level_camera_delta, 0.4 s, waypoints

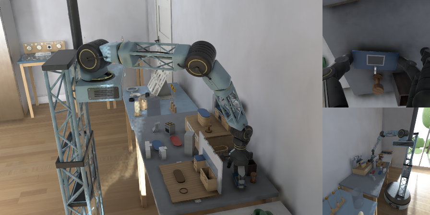R 371 1012 1372, 1 100 0, 1 0 100, 107, tips 0 -68 176, 30 107 170, 0 63 178, -30 107 169. Base. Camera 1046, -1 40 92, 100 3 0

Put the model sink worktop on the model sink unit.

R500473500501500500486t500509500i500490505m500485500r500487507 B500500500
